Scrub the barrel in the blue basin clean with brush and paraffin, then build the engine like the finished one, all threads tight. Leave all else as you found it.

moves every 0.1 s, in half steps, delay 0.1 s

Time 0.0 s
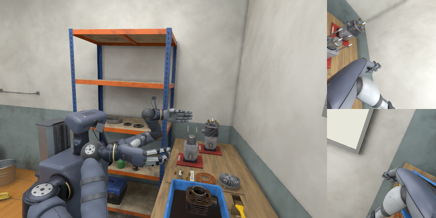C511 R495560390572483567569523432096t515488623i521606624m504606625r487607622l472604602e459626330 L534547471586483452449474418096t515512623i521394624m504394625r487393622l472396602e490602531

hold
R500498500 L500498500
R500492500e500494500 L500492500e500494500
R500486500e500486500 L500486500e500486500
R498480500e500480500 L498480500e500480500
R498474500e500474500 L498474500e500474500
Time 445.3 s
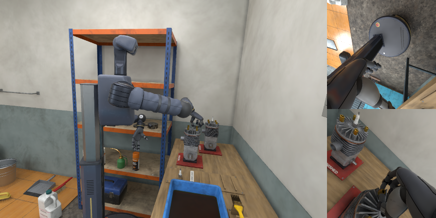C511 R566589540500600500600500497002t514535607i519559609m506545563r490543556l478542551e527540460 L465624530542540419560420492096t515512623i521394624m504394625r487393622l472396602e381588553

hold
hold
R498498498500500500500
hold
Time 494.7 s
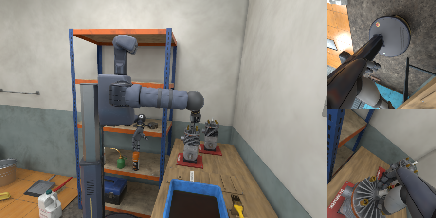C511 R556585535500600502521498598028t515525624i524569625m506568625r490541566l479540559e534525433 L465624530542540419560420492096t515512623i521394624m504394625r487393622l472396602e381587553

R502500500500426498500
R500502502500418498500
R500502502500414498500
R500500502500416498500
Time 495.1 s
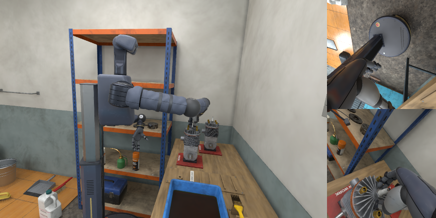C511 R557585534500600502464498593028t515525624i524569625m506568625r490541566l479539560e533534440 L465623529542540419560420491096t515512623i521394624m504394625r487393622l472396602e381587553

R500500500500418496500t500502500i500498500m500498500
R500500500500446498500t500504500i500495500m500496500
R496502498498480498500t500504500m501496500
Rt500499500i500495500m501497501
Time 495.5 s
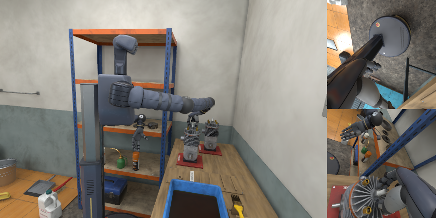C511 R556585535499600503425497566023t515527624i524565625m506564624r490541566l479539560e529534459 L465624530542540419560420492096t515512623i521394624m504394625r487393622l472396602e381587553

R502502496498500498500t500503500i499500500m500501501
Rt501508498i499498499m500500499r500500498l500501499
Rt501515496i499494498m499495497r500500497l501500497
Rt502517495i499492498m500493497r500500497l501500497
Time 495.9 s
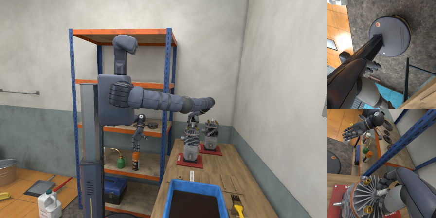C511 R556585534500600502425499566018t515530624i523563625m506563624r490541565l478539559e528534459 L465624529542540419560420491096t515512623i521394624m504394625r487393622l472396602e381587553

R500500502500502500500r500500497l501501497
R500500502500530500500r500500497l501501497e514502455
R500500502500564500500t501515495r500500497
R500500500502582502500r500500497l500500498e524498397
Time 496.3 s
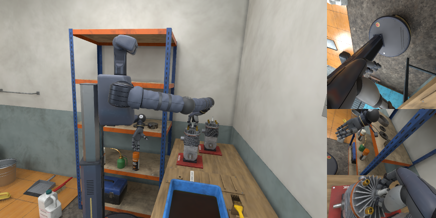C511 R557585535501600501436499577015t516531624i523561625m507561624r490540561l479540555e530534456 L465624530542540419560420491096t515512623i521394624m504394625r487393622l472396602e381588553

R500500500502586502500l500500498e518478413
R500500502502584502500t500515495r500501497l500500498
R500500502502576502500e508452456
R500498502502570502500
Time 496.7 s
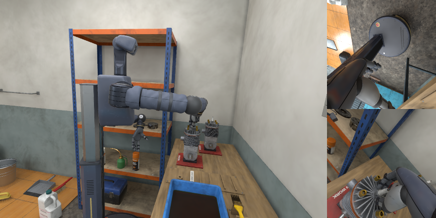C511 R557585534501600502494498600015t516531624i523561625m507561624r490541558l479540552e534530437 L465623529542540419560420491096t515512623i521394624m504394625r487393622l472396602e381588553

R500500502502566502500r499501499l500501499
R500500502500566504500e500472500
R500500502500566504500e502510504
R500500502500568502500t501514496r500501499l500501499e500540506 Le500496502
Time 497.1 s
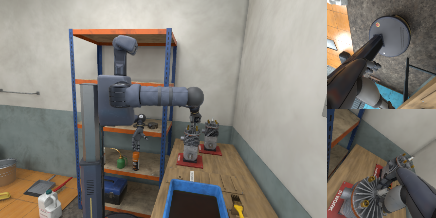C511 R556585534500600502542498591015t515532624i523561625m507562624r490542557l478541551e534520434 L465623530542540419560420491096t515512623i521394624m504394625r487393622l472396602e381588553

R500500502500578502500e497552520
R502500502500594502500
R502500500500604502500
R500500500500606502500e488508585
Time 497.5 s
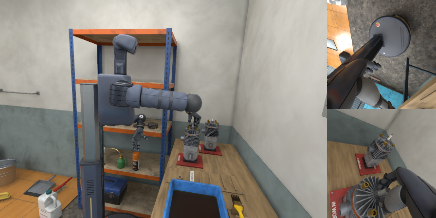C511 R557585535500600503588499548015t515531624i523561625m507562624r490543556l478542551e534528438 L465624529542540419560420491096t515512623i521394624m504394625r487393622l472396602e381587553

R502500500498604502500
R502500500498604502500
R500500498500606504500e468506597
R500500498500604504500t503514496i500495498
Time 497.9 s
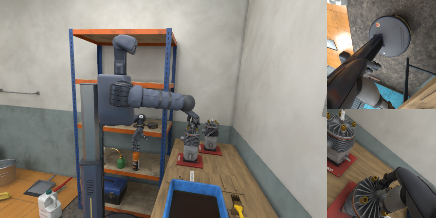C511 R557585535501600503598500482015t514531624i523561625m507562624r490543556l478542551e530531457 L465623529542540419560420491096t515512623i521394624m504394625r487393622l472396602e381587553

R498500500498574502500t501506498i500498499m500497499e467502571
R498500498498532502500t500499500i500501500m500501500
R500500498498510502500t500498500i499502500m500501500
Rt500497500i499503500m500502500
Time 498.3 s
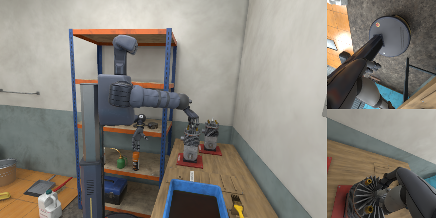C511 R557585535501600503576501435016t514531624i523561625m507563624r490543556l478542551e524531470 L465623530542540419560420492096t515512623i521394624m504394625r487393622l472396602e381587553

R498500498500472500500t500497500i500504500m500504500
R498502500500430500500
R500502498500406500500
R500500496500402498500t501499500i500502500m500501500r500500503l500498504e532502409
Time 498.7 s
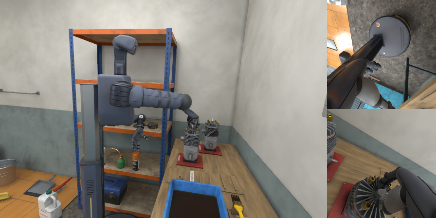C511 R557585535500600502593501463024t514527624i523565625m507566624r490543556l478542551e527531465 L465624530542540419560420492096t515512623i521394624m504394625r487393622l472396602e381587553

R500498498500402498500m500501501r500499504l500499503
R498500500500400498500i500502501m500501501r500498507l501498506
R500498502500400498500t501499501r500499504l501500503
R500500500500402498500m500501500r500501503l500500503e509492430
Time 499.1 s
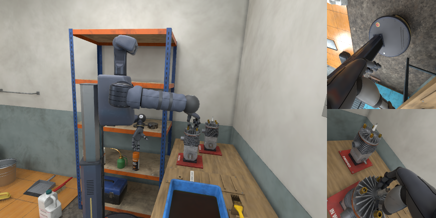C511 R557585535501600502596499528026t514526624i523567625m507568625r490541560l478540555e533531445 L465623529542540419560420491096t515512623i521394624m504394625r487393622l472396602e381588553

R500500500502408500500r500500502l500500502
R498500502502414500500r500500502
R500502504500420500500
R502502504500424500500r500499501l500500501
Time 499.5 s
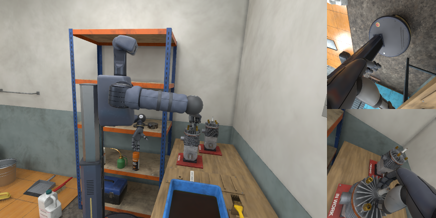C511 R556585534501600502548498587028t515525625i523568626m507568625r490541564l478540558e534530433 L465623529542540419560420491096t515512623i521394624m504394625r487393622l472396602e381588553

R502500500500426498500r500499501
R502500498500426498500r500499501
R500500498500422498500l501499501
R498500500500418498500
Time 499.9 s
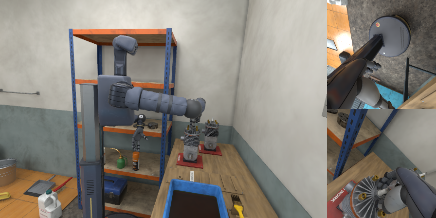C511 R557585534500600502494498600028t515525625i523568626m507568625r490540566l478540559e533534434 L465623529542540419560420491096t515512623i521394624m504394625r487393622l472396602e381588553

R498502502500412498500
R498502502500412498500t500506499i501495499m500496500
R500500500500442498500i501494499m500495500e485486567
Rt500506500i500495500m500496501
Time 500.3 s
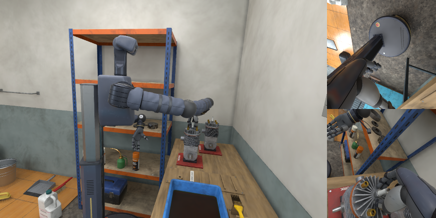C511 R557585535500600502441498581025t515527625i523567625m506567625r490540566l479539560e531537450 L465624530542540419560420491096t515512623i521394624m504394625r487393622l472396602e381588553

Rt500501499i500501500m500501500
Rt500505498i499500499m500500499r500500499l500501499
Rt501511497i499497499m500497498r500500497l500500498
Rt501513497i499495499m500494498l501500497
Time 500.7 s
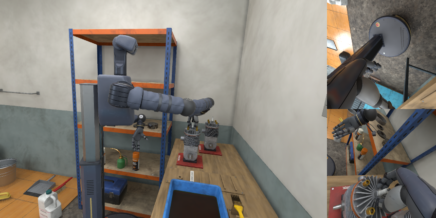C511 R557585534500600502434498575018t515531624i523563625m506564625r490540565l479539559e530536454 L465623529542540419560420491096t515512623i521394624m504394625r487393622l472396602e381588553

Rt501512497r500500497l501500497
Rt501513496i499494498r500500497
Rt502522492i499490497m499491496r500500497l500500498
R500500502500502500500t503526489i498488496m499488495r500500497l500500498
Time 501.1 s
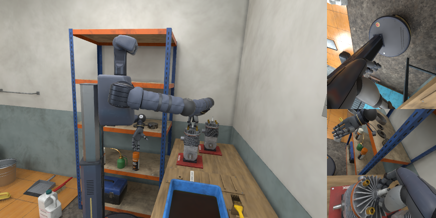C511 R557585534501600502434499575016t515532624i523562625m506563624r490540562l479539556e530536454 L465623529542540419560420491096t515512623i521394624m504394625r487393622l472396602e381588553

Rt503528488i498486495m499487494r500500497l500500498
Rm500488495l500501498
R498498502500520500500t503527489r500501498l500501498
R498498500500554500500
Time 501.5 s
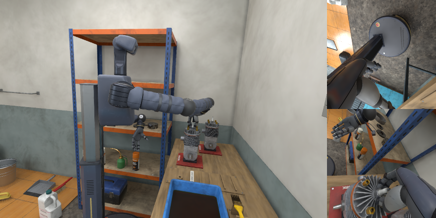C511 R557585534501600502436499577014t515533623i524562625m506560624r490540558l479540553e530536454 L465623529542540419560420491096t515512623i521394624m504394625r487393622l472396602e381588553

R498500500502578502500
R498500500502584502500t503525490i498488496m499491496r499501499l500501499e513486423
R498500500502582502500t503519493i498491497m499494497
R498500500502578502500t504522492i498490497m499492497r500501499l500501499
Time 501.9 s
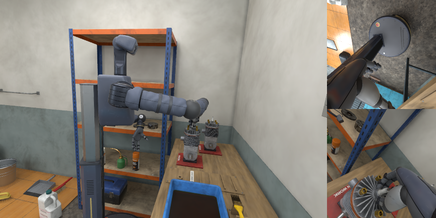C511 R557585534501600502488498599013t513533623i524562625m506561624r490541557l478541552e533536438 L465623529542540419560420491096t515512623i521394624m504394625r487393622l472396602e381588553

R498500502500576504500t505526490i498487496m500490496r500502499e503480478
R498500502500576504500t505527489i498486495m500489495e498516492
R498500502500578502500
R500500502500582502500t507527489
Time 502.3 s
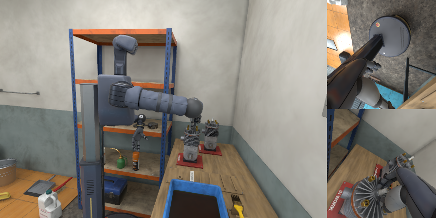C511 R556585534500600502537498593013t512533623i524561625m506561624r490543556l478542551e534533432 L465623529542540419560420491096t515512623i521394624m504394625r487393622l472396602e381588553

R500500502500586502500t509527489m500488495
R500498500500588502500
R500498500500582502500t509520493i498491497m500490496
R502498500498552500500t504507498i499497499m499496498
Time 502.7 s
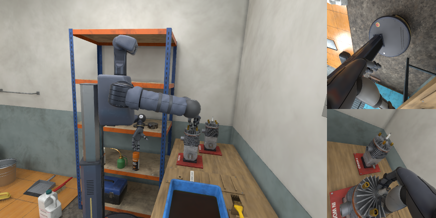C511 R556585535501600503588498547011t507535623i524559624m507562625r490543556l478542551e533535438 L465624530542540419560420492096t515512623i521394624m504394625r487393622l472396602e381588553

R502498498498518500500t503499500i500502500m499500499
Rt503497500i500504500m499501499
Rt503497500i500504500m500503500
Rt502496500i500504500m500504500
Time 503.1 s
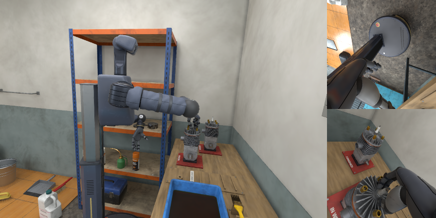C511 R556585534501600503594498534017t507531623i524562624m506564624r490543556l478542551e532536443 L465623529542540419560420491096t515512623i521394624m504394625r487393622l472396602e381588553

Rt505494502i500505501m500504501r500498504l500500503
R498500502500498500500t505495502r500499504l500499503
Rt505497501r500498507l501498506
Rl500499503
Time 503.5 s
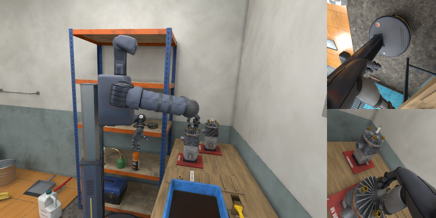C511 R556585535501600502594498535027t512525624i524568625m506568625r490541560l478541554e532536443 L465624530542540419560420492096t515512623i521394624m504394625r487393622l472396602e381588553

Rr500500503l500500503
R500496498t501496500i500504500m500504500r500500502l500500502
R500470500t501489500i500511500m500511500r500500502
R500440500
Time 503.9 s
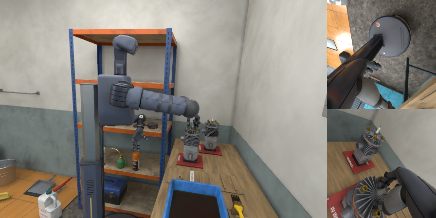C511 R556585534501600502594498535030t515524624i524569625m506569625r490541564l478540558e532535443 L465624529542540419560420491096t515512623i521394624m504394625r487393622l472396602e381588553

R500428500r500500501l501500501
R500430492t500498500
R495450470502498494500t500491500i500509500m500509500l501499501e507468466
R492472442503496488500t500483500i500517500m500517500
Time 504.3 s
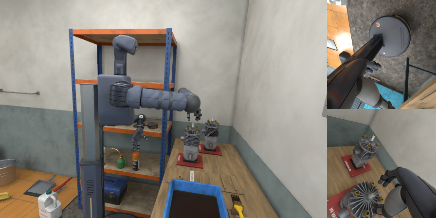C511 R556569533502600503594497535050t515514624i524579625m506579625r490540566l479540559e533529442 L465624530542540419560420492096t515512623i521394624m504394625r487393622l472396602e381588553

R490490412505492484500t500477499i500523499m500523500
R487504394507490480500t500481499i500518499m500519500
R487510388507490478500
R487508390505492478500e473510375
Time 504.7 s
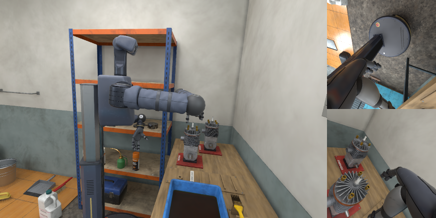C511 R555567517513599507591485539096t515492624i524603625m506602626r490540566l479539560e534528422 L465623530542540419560420491096t515512623i521394624m504394625r487393622l472396602e381588553

R485508393505492480500e461506374
R485510395507490480500e444512370
R485510393507490480500e428514369
R486508399505492480500e421510381
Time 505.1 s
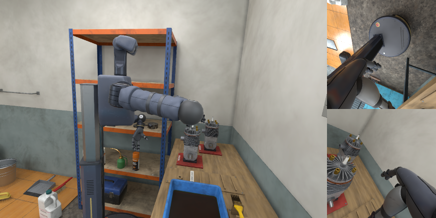C511 R552569490531594515583466545096t515488623i524606624m506606625r490540566l479539560e525531394 L465623530542540419560420492096t515512623i521394624m504394625r487393622l472396602e381588553

R491506436503494488500e445502430
R497502480e479498475
hold
hold
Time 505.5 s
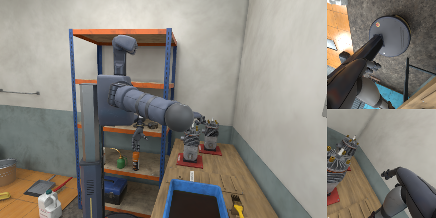C511 R551570479538591518578458547096t515488623i524606624m506606625r490540566l479539560e513532377 L465623529542540419560420491096t515512623i521394624m504394625r487393622l472396602e381588553

hold
hold
R500498496
R500498496
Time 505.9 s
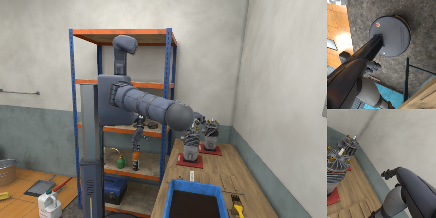C511 R551570479537591518578459547096t515488623i524606624m506606625r490540566l479539560e513532377 L465623529542540419560420491096t515512623i521394624m504394625r487393622l472396602e381588553

hold
hold
hold
hold
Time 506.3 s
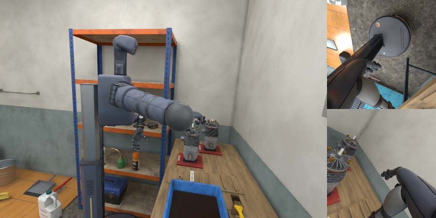C511 R551570479537591518578459547096t515488623i524606624m506606625r490540566l479539560e513532377 L465624530542540419560420492096t515512623i521394624m504394625r487393622l472396602e381588553

hold
hold
hold
hold
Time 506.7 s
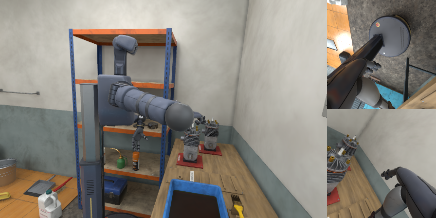C511 R551570479537591518578459547096t515488623i524606624m506606625r490540566l479539560e513532377 L465624529542540419560420491096t515512623i521394624m504394625r487393622l472396602e381588553

hold
hold
hold
hold
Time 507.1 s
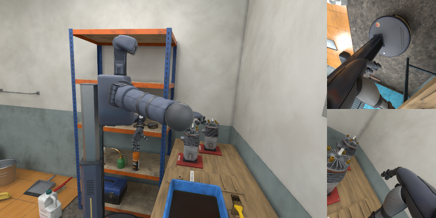C511 R551570479537591518578459547096t515488623i524606624m506606625r490540566l479539560e513532377 L465623529542540419560420491096t515512623i521394624m504394625r487393622l472396602e381588553

hold
hold
hold
hold
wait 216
done
